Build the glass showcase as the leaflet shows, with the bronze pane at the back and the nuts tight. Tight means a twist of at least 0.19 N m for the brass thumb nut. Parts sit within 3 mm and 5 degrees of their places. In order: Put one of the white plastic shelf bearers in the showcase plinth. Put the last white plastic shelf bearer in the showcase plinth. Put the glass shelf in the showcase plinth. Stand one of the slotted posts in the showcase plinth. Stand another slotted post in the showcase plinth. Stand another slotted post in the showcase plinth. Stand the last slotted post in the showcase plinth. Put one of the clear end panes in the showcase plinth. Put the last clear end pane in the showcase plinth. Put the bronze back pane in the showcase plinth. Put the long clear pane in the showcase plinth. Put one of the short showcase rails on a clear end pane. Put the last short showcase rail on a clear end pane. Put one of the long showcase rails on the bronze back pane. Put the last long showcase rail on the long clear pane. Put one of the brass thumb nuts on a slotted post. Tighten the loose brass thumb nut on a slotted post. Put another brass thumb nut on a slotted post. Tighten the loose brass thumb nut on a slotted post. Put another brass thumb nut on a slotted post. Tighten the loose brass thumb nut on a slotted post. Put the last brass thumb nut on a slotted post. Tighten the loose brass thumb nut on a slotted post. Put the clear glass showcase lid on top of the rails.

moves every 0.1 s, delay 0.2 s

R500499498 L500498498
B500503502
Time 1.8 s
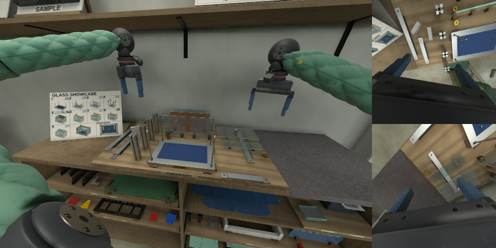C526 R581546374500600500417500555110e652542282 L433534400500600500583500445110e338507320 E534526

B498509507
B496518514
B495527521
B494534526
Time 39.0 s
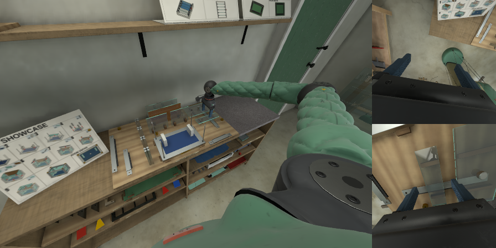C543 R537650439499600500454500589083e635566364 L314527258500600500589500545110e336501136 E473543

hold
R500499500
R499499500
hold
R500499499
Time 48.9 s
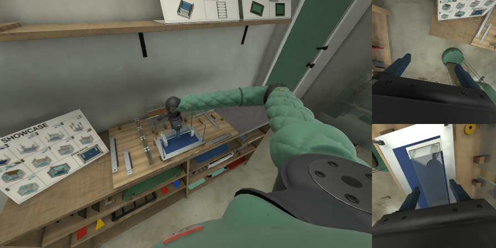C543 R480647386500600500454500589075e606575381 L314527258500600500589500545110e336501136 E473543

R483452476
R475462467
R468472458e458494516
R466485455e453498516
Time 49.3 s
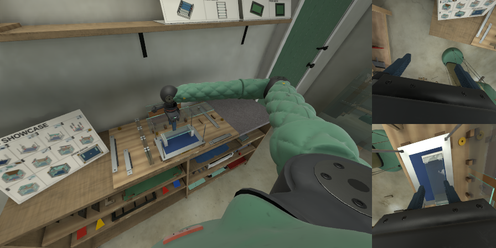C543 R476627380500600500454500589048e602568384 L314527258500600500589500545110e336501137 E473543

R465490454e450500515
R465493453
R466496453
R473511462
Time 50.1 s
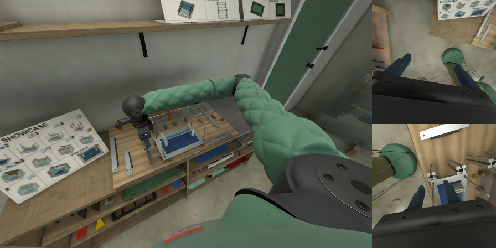C543 R448624345500600500454500589048e565571393 L314527258500600500589500545110e337501137 E473543

hold
hold
hold
hold
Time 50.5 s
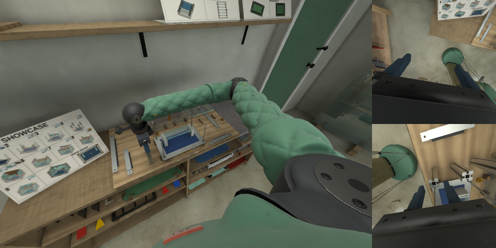C543 R447629343500600500454500589048e564574392 L315527258500600500589500545110e337501137 E473543

hold
R501504499
R501510499
R501514500
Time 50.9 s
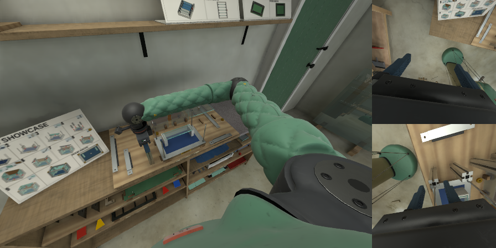C543 R447629344500600500454500589048e564574393 L314527258500600500589500545110e337501137 E473543

R501516500
R501515499
R501511499
hold
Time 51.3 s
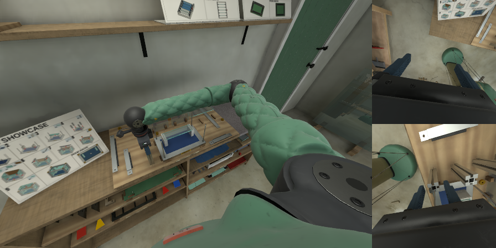C543 R447635344500600500454500589048e564577392 L314527258500600500589500545110e337501137 E473543

R502501499
R502499499500500500460
R502499499500500500460
R501498500500500500460
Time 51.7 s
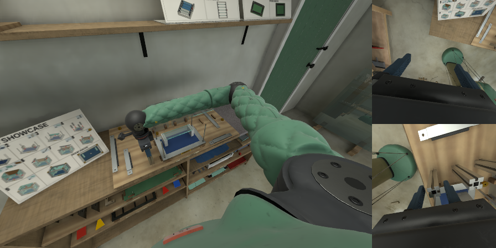C543 R447638343500600500454500589048e564579392 L314527258500600500589500545110e337501137 E473543

R501499500500500500471
hold
hold
hold
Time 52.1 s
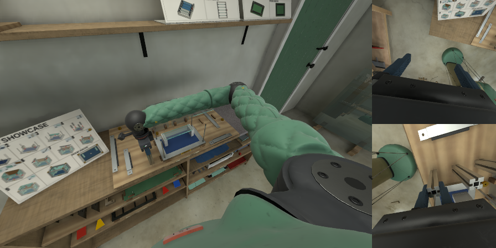C543 R447638343500600500454500589026e564579392 L314527258500600500589500545110e337501137 E473543

hold
R501492499
R501482499
R502468500e495482503
R502455500e497474505
R501446499
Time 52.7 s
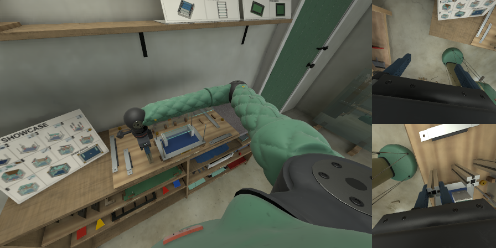C543 R447633343500600500454500589026e563578392 L314527258500600500589500545110e337501137 E473543

R502444499
R507443501
R514446504
R526451507
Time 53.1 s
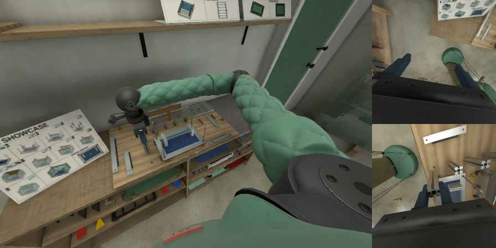C543 R448610343500600500454500589026e563566394 L314527258500600500589500545110e337501137 E473543

R535459509e533477496 Le497498507
R539470510
R534482509
R520498505
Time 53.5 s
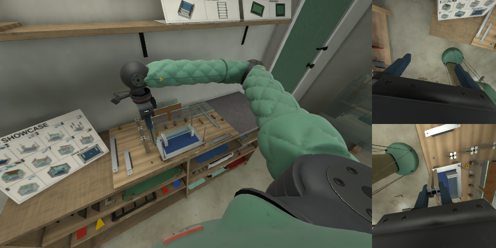C543 R459591347500600500454500589026e574554393 L315527258500600500589500545110e337501137 E473543

R506509502
R500508500
hold
R502499499
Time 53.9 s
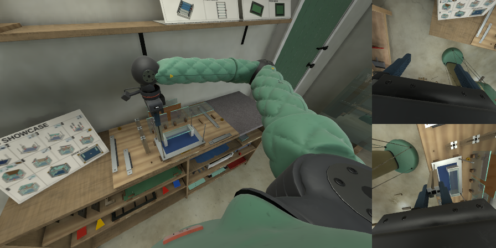C543 R465591349500600500454500589026e582553391 L314527258500600500589500545110e336501137 E473543

hold
hold
hold
R501503500
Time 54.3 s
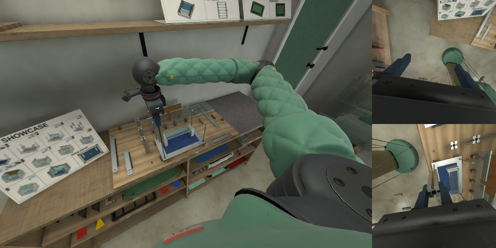C543 R466591349500600500454500589026e583554391 L314527258500600500589500545110e337501137 E473543

R501508500
R501513500
R502517499
R502522499
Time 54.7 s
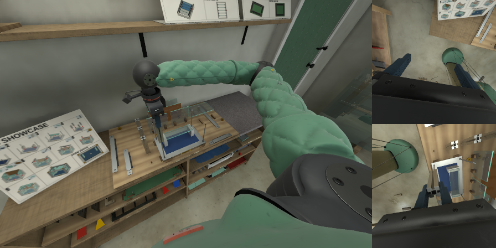C543 R466594349500600500454500589026e583555391 L314527258500600500589500545110e337501137 E473543

R502526500
R502527499e498513499
R502527499
R501527500
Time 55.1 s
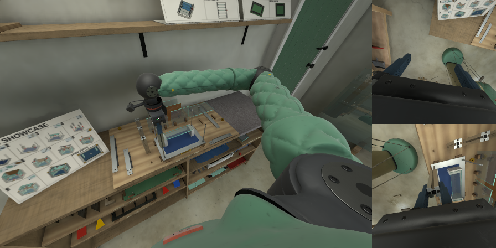C543 R466605349500600500454500589026e584561391 L314527258500600500589500545110e337501137 E473543

R501527499
R501526499
R502526500
R502525500
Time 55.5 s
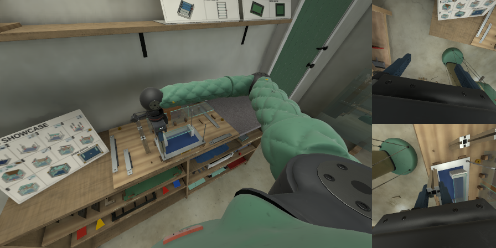C543 R466618349500600500454500589026e585567390 L314527258500600500589500545110e337501137 E473543

R502524499
R501518499
R501513499
R501508500
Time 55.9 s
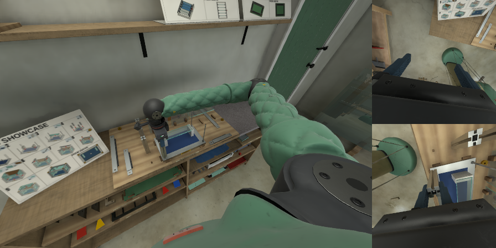C543 R466629349500600500454500589026e585573389 L314527258500600500589500545110e337501137 E473543

R502506499
R502503499
hold
hold
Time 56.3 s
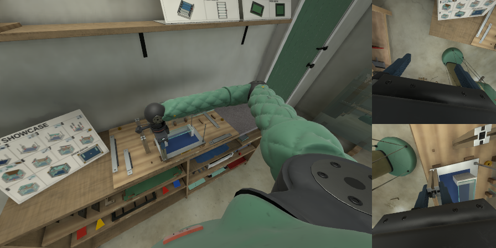C543 R466633349500600500454500589026e586576388 L314527258500600500589500545110e337501137 E473543

R501499500500500500518
hold
hold
hold
hold
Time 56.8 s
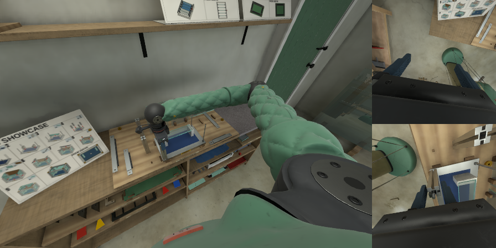C543 R466633349500600500454500589044e586576388 L314527258500600500589500545110e337501137 E473543

hold
R502492499e497494502
R502483499
R501470499
R498460501500500500504
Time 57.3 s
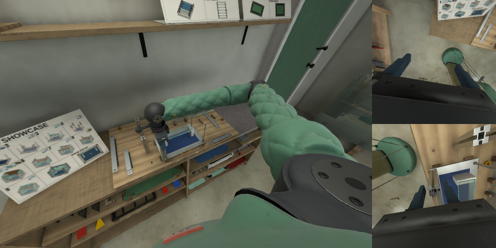C543 R466631349500600500454500589044e586575388 L314527258500600500589500545110e337501137 E473543

R486464507
R472476513
R462499518
R458520521e460509506
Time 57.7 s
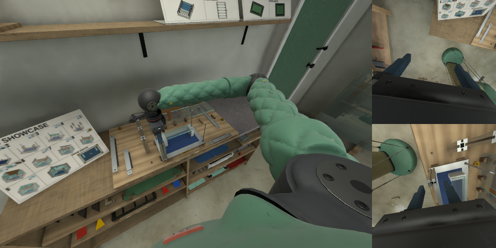C543 R461617351500600500454500589048e582568390 L314527258500600500589500545110e336501137 E473543

R460527520
R466523517
R476516511
R486510506
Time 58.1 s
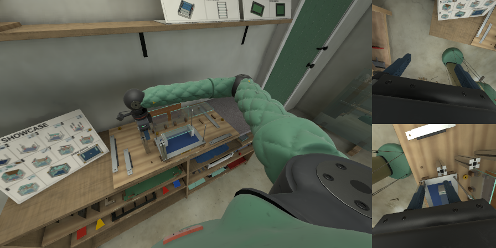C543 R444624359501600499454501589048e567570393 L314528258500600500589500545110e337501137 E473543

R495505502
hold
R501499500
hold
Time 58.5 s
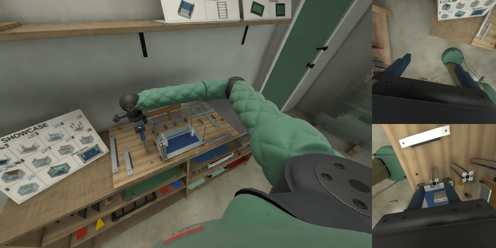C543 R438629362500600500454500589048e560573393 L315527258500600500589500545110e337501136 E473543

hold
hold
R501504500
R501509500
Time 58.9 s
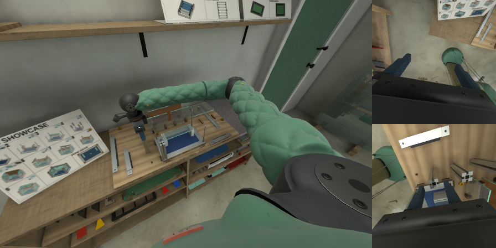C543 R437629362500600500454500589048e560573393 L314527258500600500589500545110e337501137 E473543

R502515500
R502517500
R501515499
R501510499
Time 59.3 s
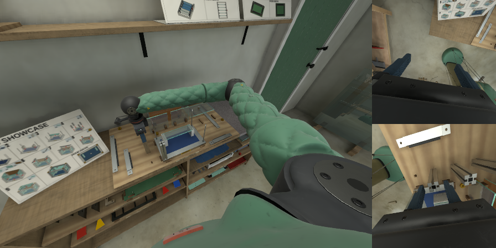C543 R438634362500600500454500589048e560575393 L315527258500600500589500545110e337501137 E473543

R501505499
hold
hold
R502498500500500501460
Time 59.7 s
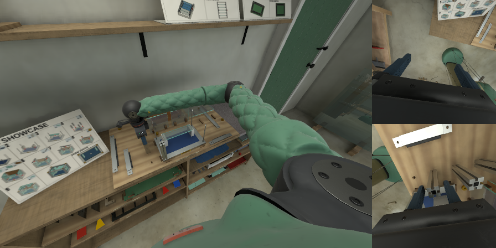C543 R437638362500600500454500589048e560578392 L314527258500600500589500545110e337501136 E473543

R502498500500500500460
R502499500500500500460
R501499499500500500469
hold
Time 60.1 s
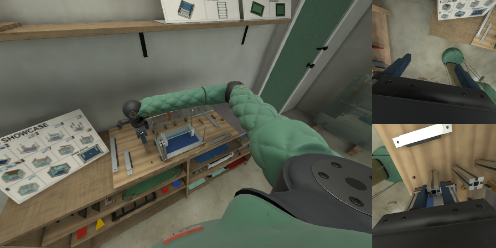C543 R437638362500600500454500589025e560578392 L315527258500600500589500545110e337501137 E473543

hold
hold
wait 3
R501491500
R501481500
